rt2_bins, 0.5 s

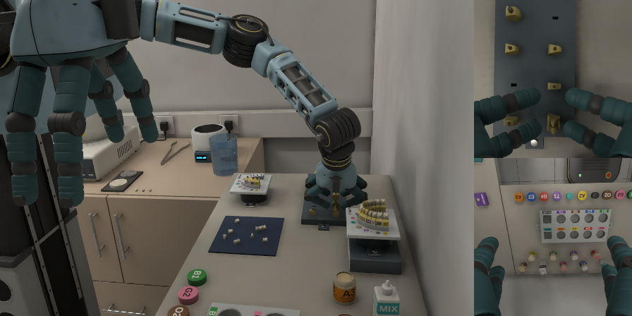R 342 -360 374, 0 0 -100, 0 100 0, 112, tips 19 -66 131, 19 66 131, -19 66 131, -19 -66 131. L 528 223 32, -2 38 -92, 100 2 -1, 21, tips 19 18 109, 19 -18 109, -19 -19 109, -19 18 109. Base. Camera 541 -655 489, -24 90 -36, 97 23 -8

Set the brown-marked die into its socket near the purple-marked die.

0 128 128 128 128 128 128 0 128 128 128 128 128 128 128 128 128 128 128 128 128 128 123 128 128 128 208 128 128 128 128 128 128 128 128 128 128 128 128 128 128 128
